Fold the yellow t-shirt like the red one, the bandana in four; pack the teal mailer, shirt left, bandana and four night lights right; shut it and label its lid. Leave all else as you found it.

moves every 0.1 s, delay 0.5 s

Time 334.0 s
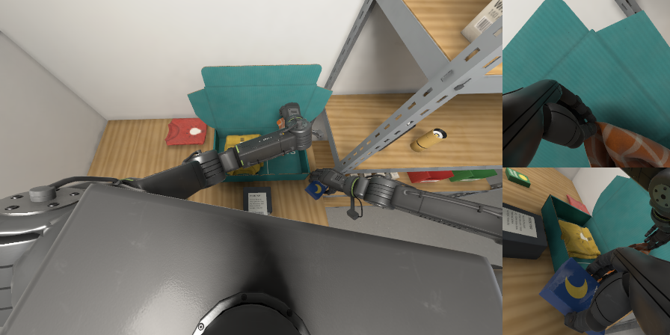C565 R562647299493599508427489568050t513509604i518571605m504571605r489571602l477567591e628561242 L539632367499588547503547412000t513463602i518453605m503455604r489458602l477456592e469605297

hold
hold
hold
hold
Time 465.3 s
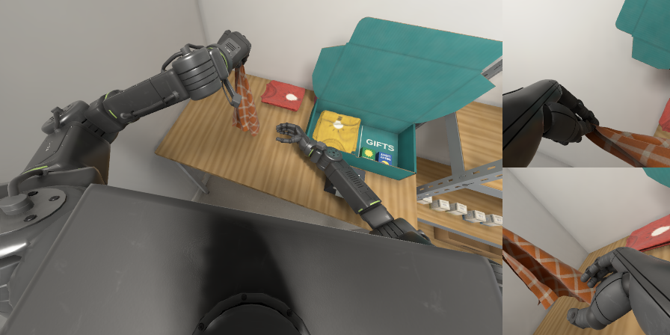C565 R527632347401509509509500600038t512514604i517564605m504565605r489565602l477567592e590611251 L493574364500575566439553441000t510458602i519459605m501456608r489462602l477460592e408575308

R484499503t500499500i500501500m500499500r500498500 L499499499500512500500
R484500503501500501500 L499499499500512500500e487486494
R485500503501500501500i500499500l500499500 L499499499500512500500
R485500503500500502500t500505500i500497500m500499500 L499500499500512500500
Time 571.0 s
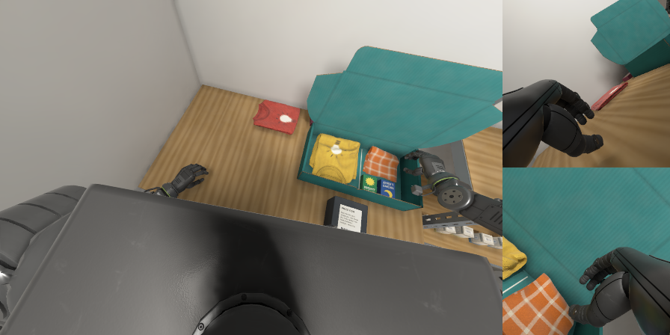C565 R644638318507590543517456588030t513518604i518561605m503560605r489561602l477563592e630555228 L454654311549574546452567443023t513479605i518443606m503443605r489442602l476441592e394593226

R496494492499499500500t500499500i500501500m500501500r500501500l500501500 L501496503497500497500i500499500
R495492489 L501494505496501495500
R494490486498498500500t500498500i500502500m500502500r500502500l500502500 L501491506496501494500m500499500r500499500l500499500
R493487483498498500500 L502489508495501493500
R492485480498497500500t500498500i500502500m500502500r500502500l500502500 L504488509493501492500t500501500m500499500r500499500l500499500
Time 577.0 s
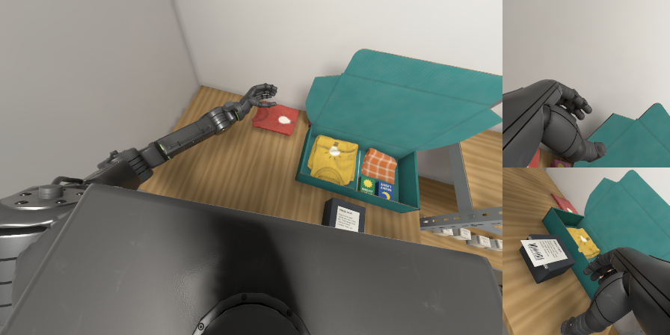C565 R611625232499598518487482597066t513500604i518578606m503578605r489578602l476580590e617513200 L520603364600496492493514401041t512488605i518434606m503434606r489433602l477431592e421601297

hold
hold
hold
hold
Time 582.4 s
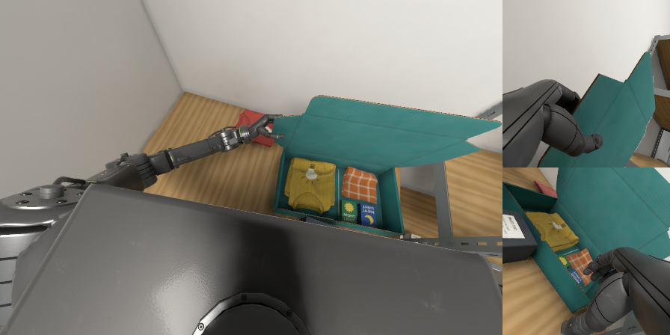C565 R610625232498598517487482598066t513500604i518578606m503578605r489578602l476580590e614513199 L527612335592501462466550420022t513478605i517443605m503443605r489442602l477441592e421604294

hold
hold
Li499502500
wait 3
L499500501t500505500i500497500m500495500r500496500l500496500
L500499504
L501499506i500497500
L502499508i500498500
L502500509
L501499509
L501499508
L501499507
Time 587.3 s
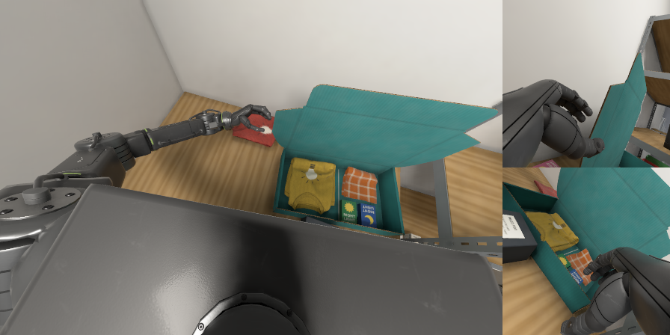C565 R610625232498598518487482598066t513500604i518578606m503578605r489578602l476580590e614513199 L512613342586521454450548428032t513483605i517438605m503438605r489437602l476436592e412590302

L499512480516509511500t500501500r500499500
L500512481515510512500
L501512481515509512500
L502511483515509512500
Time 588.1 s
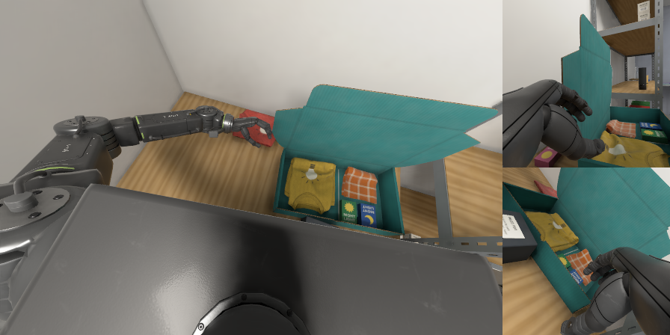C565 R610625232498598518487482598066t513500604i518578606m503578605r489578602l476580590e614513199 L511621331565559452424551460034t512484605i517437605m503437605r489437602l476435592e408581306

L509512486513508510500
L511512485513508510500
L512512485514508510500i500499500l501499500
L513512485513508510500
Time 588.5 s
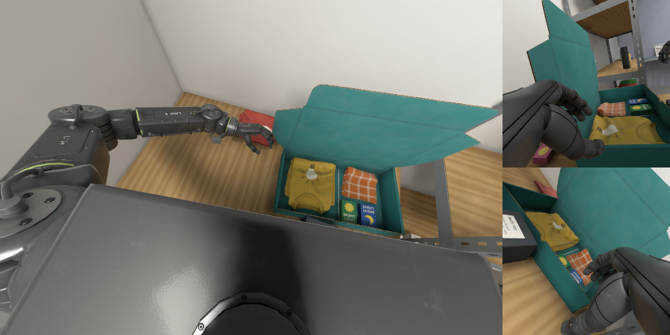C565 R610625232498598518487482598066t513500604i518578606m503578605r489578602l476580590e614513199 L512626326551575457414545476035t512485605i517437605m503437605r489436602l476435592e409576309

L514512485513508510500
L515513485513508510500
L516513485514508510500t500501500r500499500
L517513485514508510500
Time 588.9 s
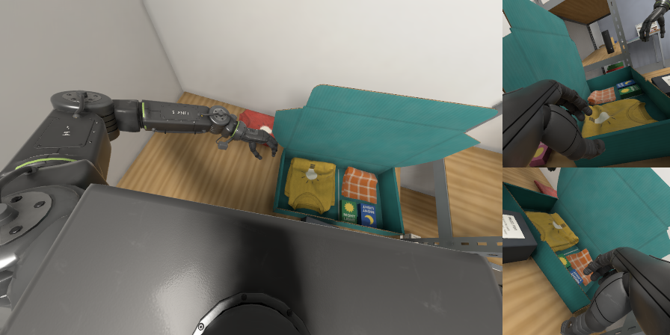C565 R610625232498598517487482598066t513500604i518578606m503578605r489578602l476580590e614513199 L515630321538586465408537491035t512485605i517437605m503436605r489436602l476435592e413571314

L517513486513507510500
L516513488512507510500
L514512489511506509500
L512510491509505507500
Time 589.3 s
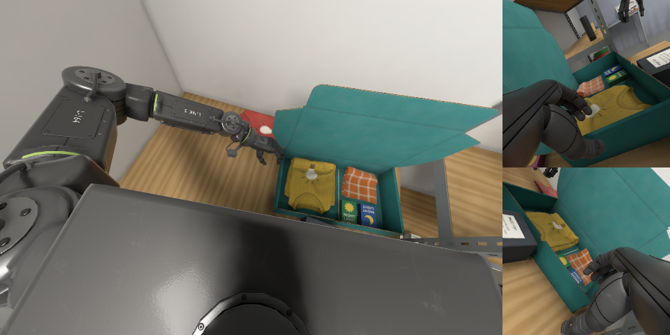C565 R610625232498598517487482598066t513500604i518578606m503578605r489578602l476580590e614513199 L519635317525594476404527504035t512485605i517436606m503436605r489436602l477434592e423563321

L510508493508504506500
L507505495506503504500
L504503497504502503500
hold
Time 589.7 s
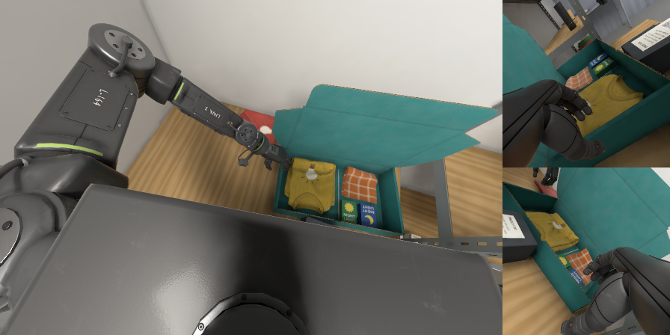C565 R610625232498598517487482598066t513500604i518578606m503578605r489578602l476580590e614513199 L525640313513599488402515516036t512485605i517436606m503436605r489436602l477434592e442550328

L500500499
hold
hold
L499502499r500501500
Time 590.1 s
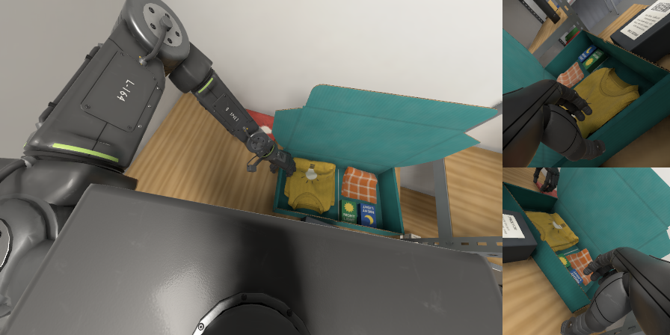C565 R610626232498598517487482598066t513500604i518578606m503578605r489578602l476580590e614513199 L528643311505600497403505522036t512485605i517436606m503436605r489435602l477434592e460541327

L499505499t500499500i500501500r500502500l500501500
L499511499t501494499i500503499m500501499l500502500
L499515499t500497500i500503500m500502500r500502500l499500500
L498518499t500496500i500502500m500501500l500502500
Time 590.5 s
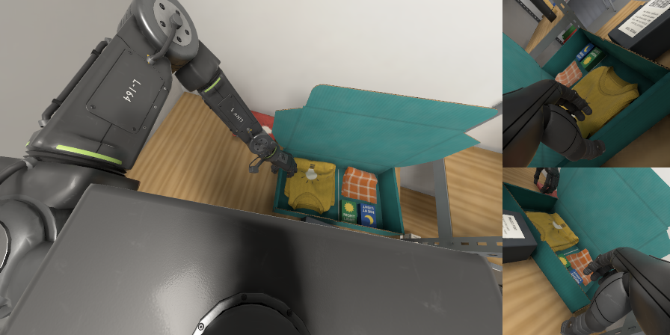C565 R610625232498598518487482598066t513500604i518578606m503578605r489578602l476580590e614513199 L529644310504600499403504522036t512485605i517436606m503436605r489435602l477434592e463540327

L498518499t500492499i500504500m500502500r500503500l500503500
L498518499501499500500t500501500i501500500m500501500
L498518500t500496499i500503499m500502500l500502500
L499515499t500503500i500501500
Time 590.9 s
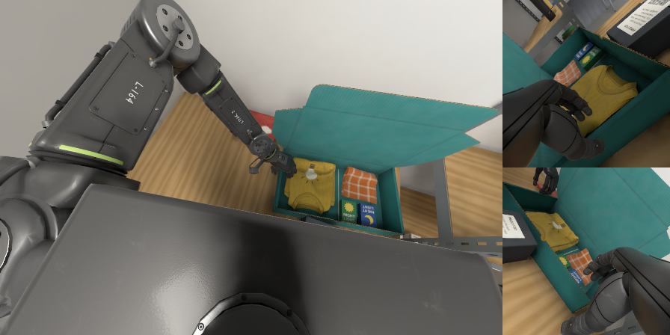C565 R610625232498598518487482598066t513500604i518578606m503578605r489578602l476580590e614513199 L529646310504600499403504522032t513482604i517438605m503437605r489437602l477435592e463542327

L499511499t500499500m501500500
L499506499t500495499i500502500m500501500
Lt501489498i500505499m500502500
Lt500503500i500499500
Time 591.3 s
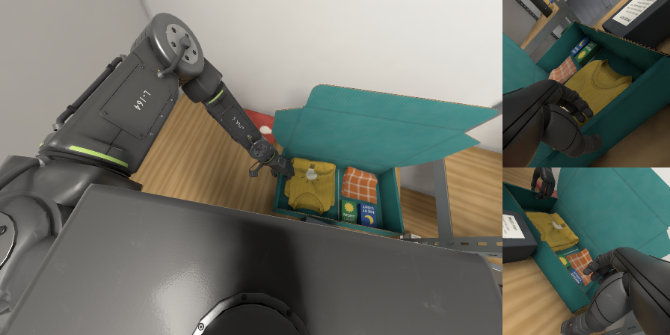C565 R610625232498598517487482598066t513500604i518578606m503578605r489578602l476580590e614513199 L529652310503600499403504522026t513479604i518440605m503439605r489440602l477438592e464548327

Lt500503501i500500501r500503500l500502500
Lt499505502i500499501m500502501r500505500l500505500
Lt500497500i500502500m500501500
Lt500500501i500502500m500502500r500502500l500501500
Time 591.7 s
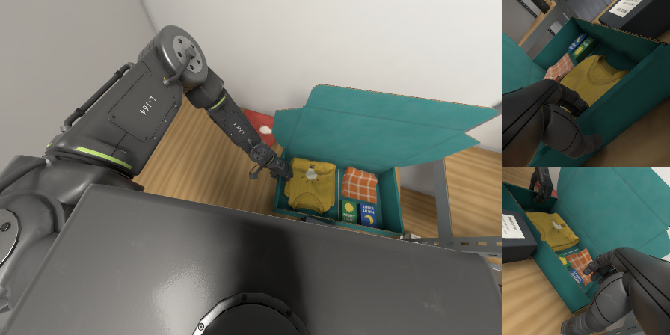C565 R610625232498598518487482598066t513500604i518578606m503578605r489578602l476580590e614513199 L529656310503600500402503522021t513476603i518443605m503440605r489440602l477438592e464552327

Lt500498500i500502500l500501500
Lt501492498i500505499m500503499
Lt500497500i500503500m500504500r500503500l500504500
Lt500498500i500504500m500504500r500504500l500505500
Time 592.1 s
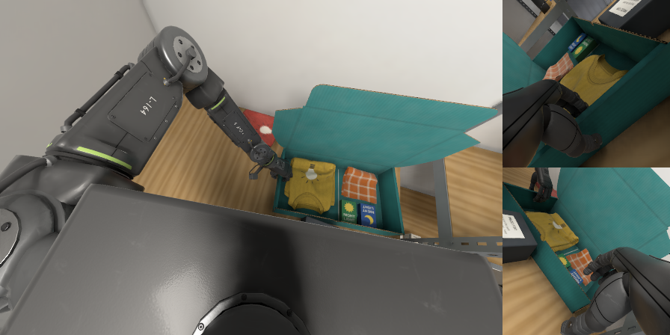C565 R610625232498598518487482598066t513500604i518578606m503578605r489578602l476580590e614513199 L529656310503600500402503522021t513477604i518443606m503442605r489444602l477442592e464552327

Lm500504500r500504500
Lt500498500m500499500r500505500l500505500
Lt500493498i500504499m500500499
Lt501487495i500507497m500502499r501503499
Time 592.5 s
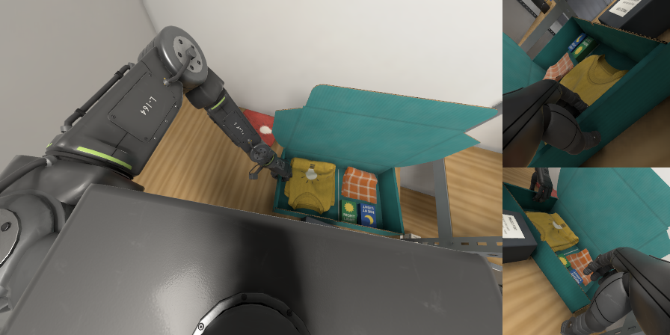C565 R610625232498598518487482598066t513500604i518578606m503578605r489578602l476580590e614513199 L529656310503600500402503522013t513472604i518447605m503445605r489445602l477443592e464552327

Lt501486494i499508497m500503499r501504499
hold
Li499508497m500503499r500504499l501503499
hold
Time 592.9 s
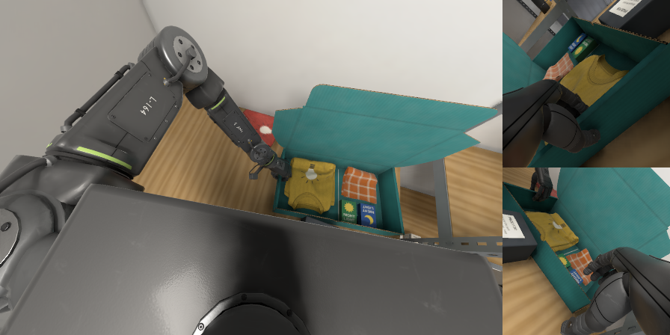C565 R610626232498598518487482598066t513500604i518578606m503578605r489578602l476580590e614513199 L529656310503600500402503522010t513471604i518449606m503447605r489450603l477449592e464552327

Li500509497
Lt502487495
Lr501504498
Li500508497
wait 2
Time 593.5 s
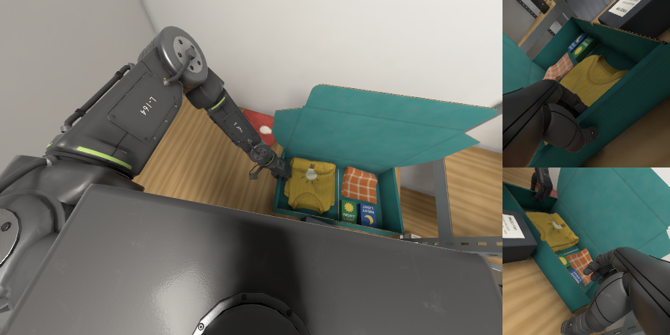C565 R610625232498598518487482598066t513500604i518578606m503578605r489578602l476580590e614513199 L529656310503600500402503522005t513468603i517451605m503450604r489451603l477451592e464552327

L497499500r500502499l500501500
L494499501
L488499503
L483499505
L478499507500501500500l500502499
L474499508
L472499509500502500500
L471498510
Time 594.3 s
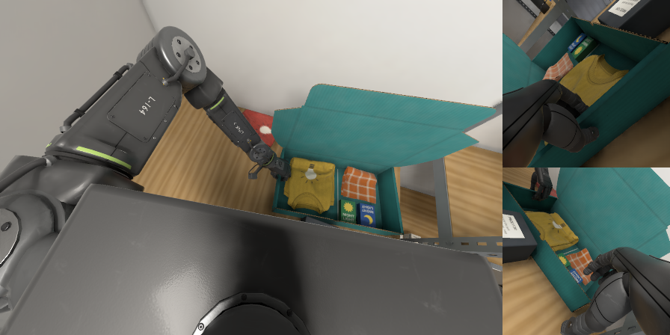C565 R610626232498598518487482598066t513500604i518578606m503578605r489578602l476580590e614513199 L528656311503600500402503522005t513468603i518451605m503450604r490451602l477451592e463552327

L470499510
L470499509499501500500
L470499509
L471499509500502499500
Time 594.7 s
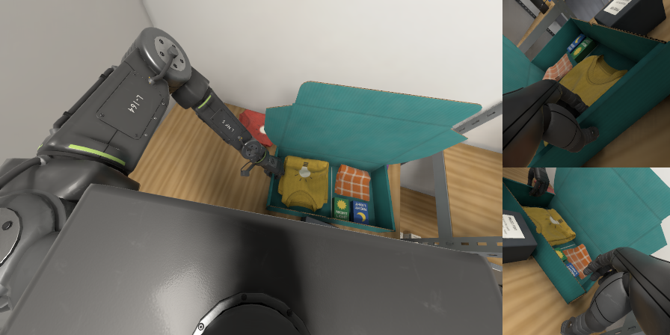C565 R610625232498598518487482598066t513500604i518578606m503578605r489578602l476580590e614513199 L521656313503600499403503523005t513468603i518451605m503450604r490451602l476452592e456553328

L470499508500501499500
L470499508
L470499507500499500500
L470499507
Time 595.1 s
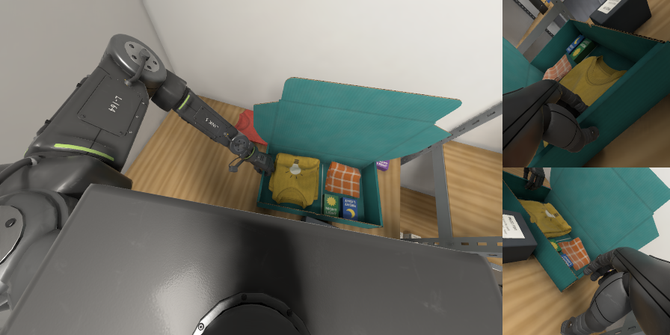C565 R610625232498598518487482598066t513500604i518578606m503578605r489578602l476580590e614513199 L511656316503600499403503524005t514468603i518451605m503450604r490451602l476452592e442556327

L470499506t500487495l501501500
L470499507
L473499506500499500500
L476500504
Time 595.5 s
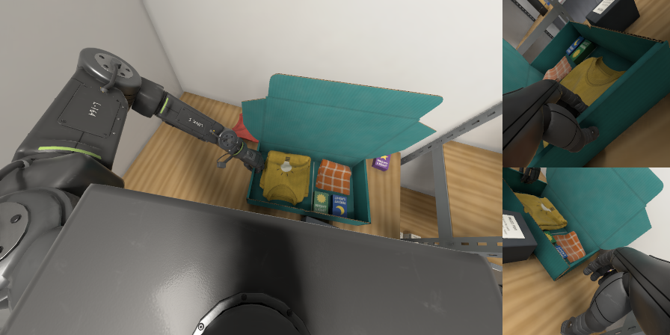C565 R610625232498598518487482598066t513500604i518578606m503578605r489578602l476580590e614513199 L502656319504600499403504526005t514468603i518450605m503450604r490451602l476452591e429559324

L482500503
L488499502
hold
L497499500
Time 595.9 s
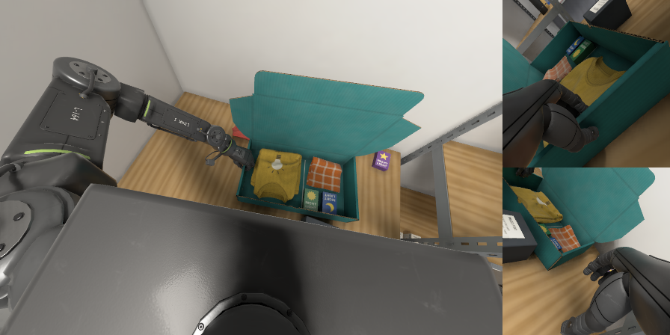C565 R610625232498598518487482598066t513500604i518578606m503578605r489578602l476580590e614513199 L492656322504600499403504525005t513468603i518450605m503450604r490451602l477452592e418561320

hold
hold
hold
L497499499
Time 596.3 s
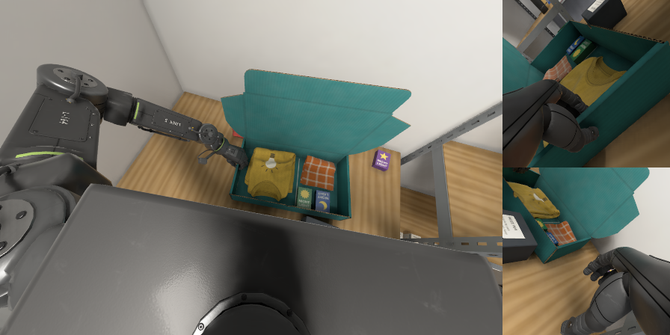C565 R610625232498598518487482598066t513500604i518578606m503578605r489578602l476580590e614513199 L487656323504600499403504524005t513468603i518451605m503450604r490451602l477452592e413562317

L495499500
L490499501
L485499502
L478499504
L473499505500499500500t500487496m500503499
L469499506
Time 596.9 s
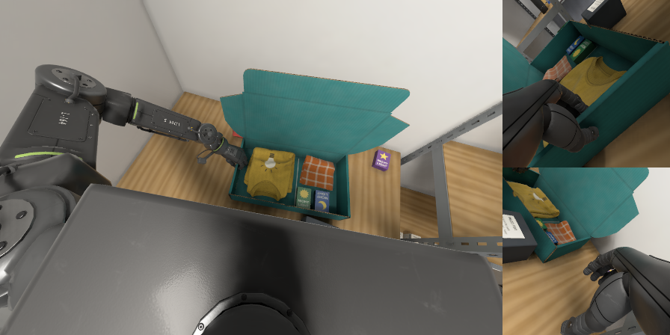C565 R610625232498598518487482598066t513500604i518578606m503578605r489578602l476580590e614513199 L486656323504600499403504524005t513468603i518450605m503450604r490451602l477452592e412562316

L466499507
L465499507
L464499508501499500500
L464499507
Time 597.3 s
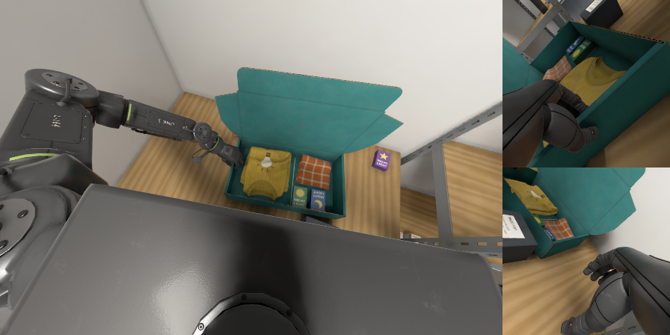C565 R610625232498598518487482598066t513500604i518578606m503578605r489578602l476580590e614513199 L481656324504600499403504524005t513468603i518450605m503450604r490451602l477452592e409562314

L464499507
L464499506
L464499506
L464500506
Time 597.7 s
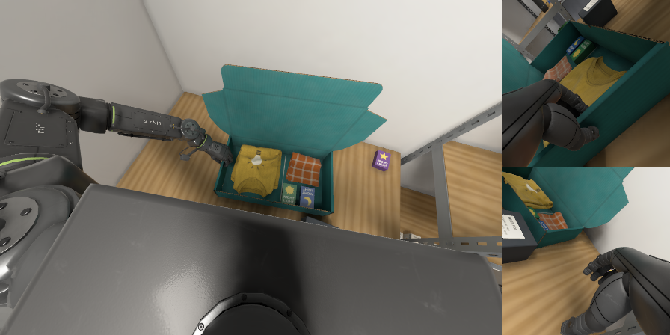C565 R610625232498598518487482598066t513500604i518578606m503578605r489578602l476580590e614513199 L470656327504600499403504523005t513468604i518450605m503450604r490451602l477452592e401562309

L464499507500499500500
L464500507
L465499507
L464499507
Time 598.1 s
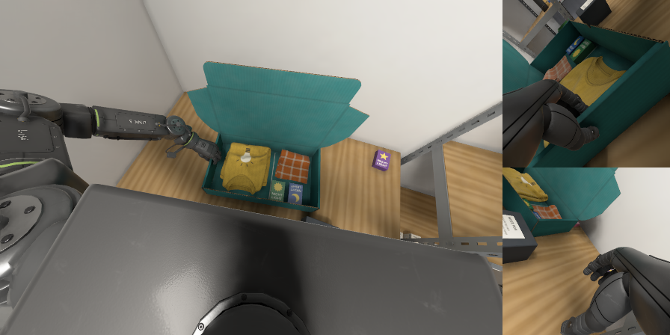C565 R610625232498598518487482598066t513500604i518578606m503578605r489578602l476580590e614513199 L459656329504600499403504523005t513468604i518450605m503450604r490451602l477452592e395562303

L464499507
L464499506
L464499506
L465499506
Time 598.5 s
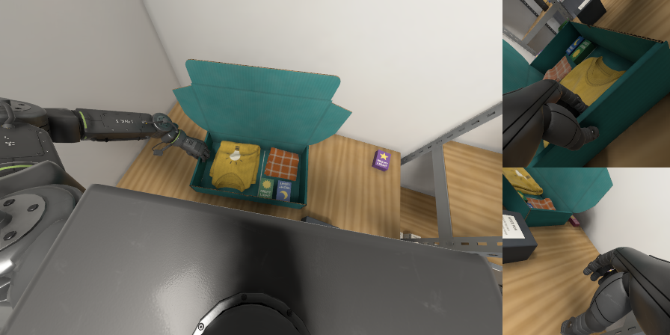C565 R610625232498598518487482598066t513500604i518578606m503578605r489578602l476580590e614513199 L447656332504600499403504522005t513468604i518450605m503450604r490451602l477452592e391562298

L465499506500499500500m501504498r500501500
L467499506
L469499506
L473500504
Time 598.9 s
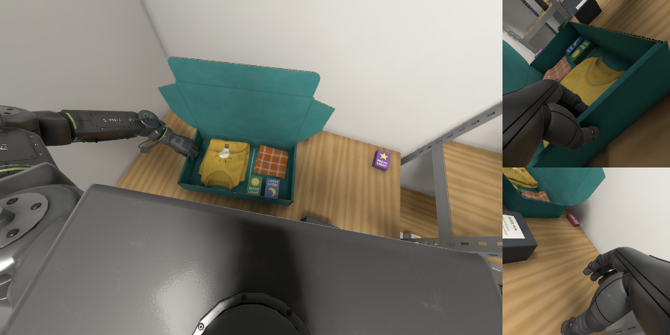C565 R610625232498598518487482598066t513500604i518578606m503578605r489578602l476580590e614513199 L435656334504600499403504522005t513468604i518450605m503450604r490451602l477452592e389562295

L478499503
L484499502
L490499502
hold
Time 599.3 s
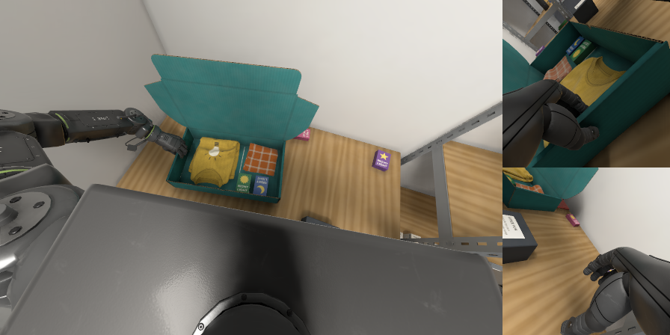C565 R610625232498598518487482598066t513500604i518578606m503578605r489578602l476580590e615513199 L423656336504600499402504521005t513468604i518450605m504450604r489451602l477452592e388562293

L498499500
hold
hold
hold
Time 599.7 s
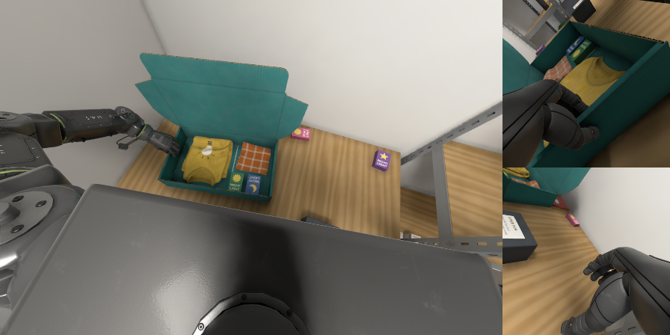C565 R610625232498598517487482598066t513500604i518578606m503578605r489578602l476580590e615513199 L416656338504600499402504521005t513468604i518450605m504450604r489451602l477452592e387563293

hold
hold
L501498499
hold
Lt501486494r500502499l500501500
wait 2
R500501500
R500505504499498501500
R500513513498494502500
R499523525496490502500
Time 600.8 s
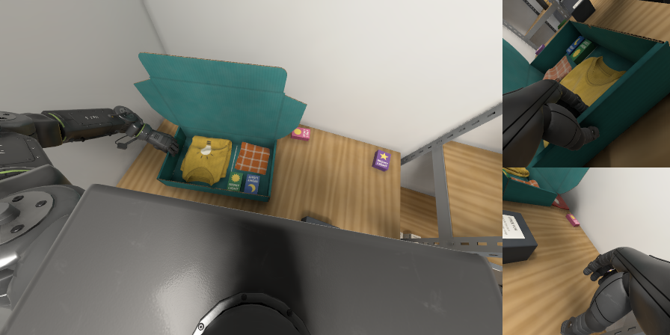C565 R610625232498598517487482598066t513500604i518578606m503578605r489578602l476580590e615513199 L416656338504600499402504521005t513468604i518450605m504450604r489451602l477452592e388563293

R497532540495486503500
R494540555495483503500
R489546571495482502500
R483548588496483500500
R475545604499486498500
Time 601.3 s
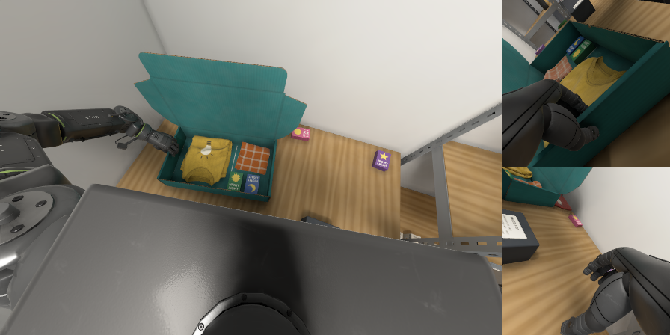C565 R610628234496599516483484597066t513500604i518578606m503578605r489578602l476580590e616515200 L416656338504600499402504521005t513468603i518450605m504450604r489451602l477452592e388563293

R467537618
R460525627504498498500
R457511630505505500500
R459497627506512502500e483583544 Li500508498r500501500l501502499
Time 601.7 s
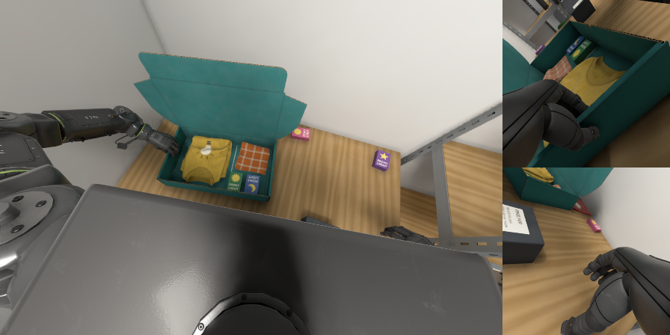C565 R607642253490599508465489593066t513500604i518578606m503578605r489578602l476579590e624528208 L416656338504600499402504521005t513468603i518450605m504450604r489451602l477452592e387563293

R465486617505520505500e474581538
R473479602503525508500e466577533
R480477583500528511500e461569528
R488479564498529513500e459560524
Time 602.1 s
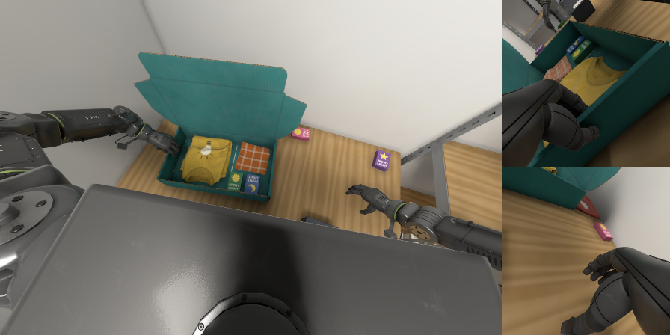C565 R595655292490599507456489589066t513500604i518578606m503578605r489578602l476579590e630553223 L416656338504600499402504521005t513468603i518450605m504450604r489451602l477452592e387563292

R494484547496527513500e460550519
R498489532495524513500e464540515 L500499499
R499494521495519511500e471529511
R500497512497513508500e479519507
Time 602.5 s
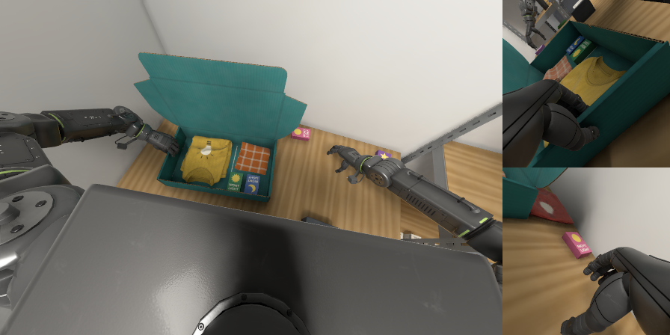C565 R583651330486598513476484596066t513500604i518578606m503578605r489578602l477579590e623579237 L416656337504600499402504521005t514468603i518450606m504450604r489451602l477452592e387563292

R500499505498507504500e488511504
hold
R500499499500501500500 Lt500487495i499509497r500503499l500501500
hold
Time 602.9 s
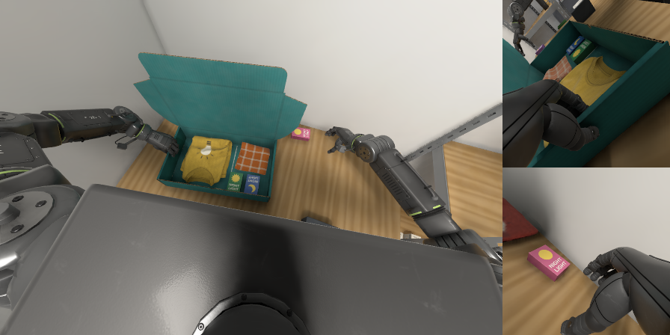C565 R580646346475596513508488599066t513500604i518578606m503578605r489578602l477579590e611597244 L416656337504600499402504521005t514468603i518450606m504450604r489451602l477452592e387563292

hold
hold
hold
hold
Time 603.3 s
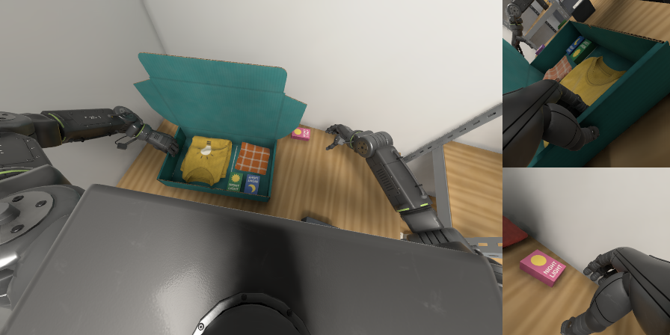C565 R580645349471595513517492598066t513500604i518578606m503578605r489578602l477579590e605602246 L416656337504600499402504521005t514468603i518450606m504450604r489451602l477452592e387563292

R502499499
hold
hold
R501500498
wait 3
R498500502r500501500
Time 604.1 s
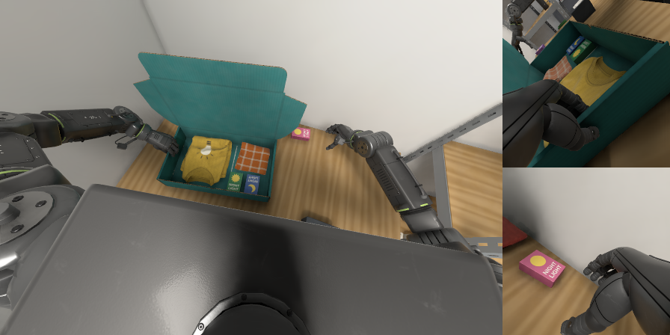C565 R581645349471595513517491598066t513500604i518578606m503578605r489578602l477579590e605602246 L416656337504600499402504521005t513468604i518451606m504450604r489451602l477452592e387563292

R496502506500500501500t500499500i500501500m500501500l500501499
R491506512500501501500r500501500
R487509518499501501500t500499500i500501500m500502500r500502500l500502499
R484511523499501501500t500499500m500501500
R483512525499501502500t500499500i500501500m500501500
R482512525t500499500m500501500
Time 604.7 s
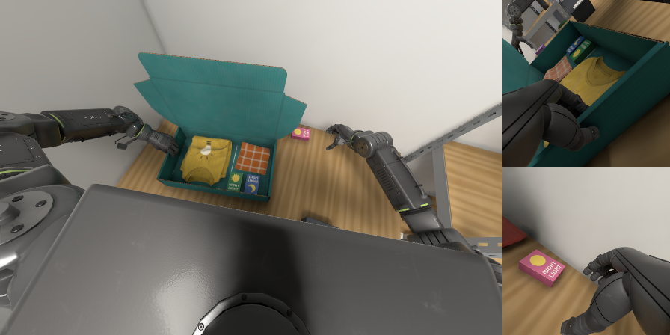C565 R580645349471595513517491598066t513500604i518578606m503578605r489579602l477579590e605602246 L416656337504600499402504521005t513468604i518451606m504450604r489451602l477452592e387563292

R482512525500502502500t500499500i500502500r500501500l500503499
R482512524m500501500
R483512523499502501500t500499500m500501500
R487509518
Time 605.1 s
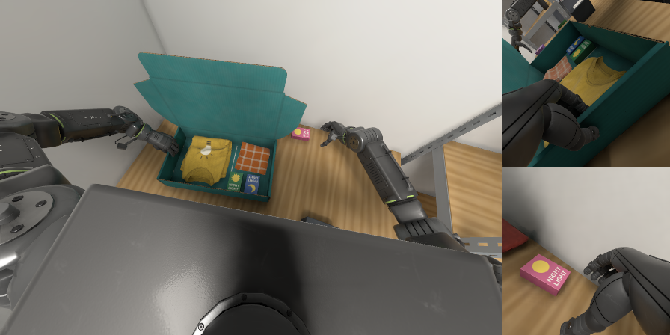C565 R576649355470595513518493598069t512499604i518580606m503580605r489581602l477579590e601604252 L416656337504600499402504521005t513468604i518451606m504451604r489451602l477452592e387563292

R491506513
R496503506
hold
hold
